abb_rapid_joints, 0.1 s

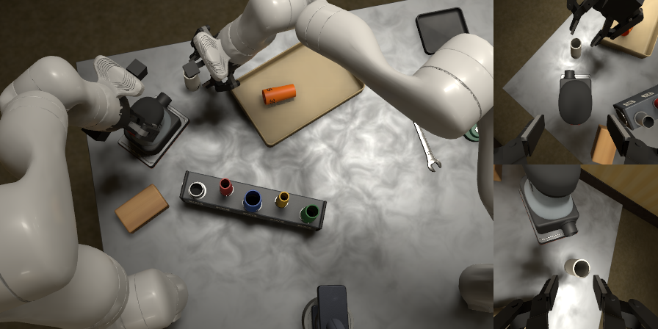R joints 44 56 2 65 -32 41 -80, 523 241 92, 4 48 -88, 84 46 29, 51. L joints -16 10 2 127 -22 37 73, 399 370 176, 21 -16 -97, -62 -79 0, 85. Camera 106 165 1092, 21 -1 -98, -3 -100 0
T_ROB_R: MoveAbsJ [44.3,55.5,2.4,65.3,-32.0,41.3,-80.2], vmax, fine, tool0;
T_ROB_R: g_MoveTo 51.2;
T_ROB_L: MoveAbsJ [-16.3,9.6,2.0,126.6,-21.5,37.0,72.9], vmax, fine, tool0;
T_ROB_L: g_MoveTo 85.4;

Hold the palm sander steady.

T_ROB_R: MoveAbsJ [44.5,53.3,-0.5,71.9,-29.2,31.9,-68.6], vmax, fine, tool0;
T_ROB_L: MoveAbsJ [-16.3,9.6,2.1,126.6,-21.4,37.0,72.8], vmax, fine, tool0;
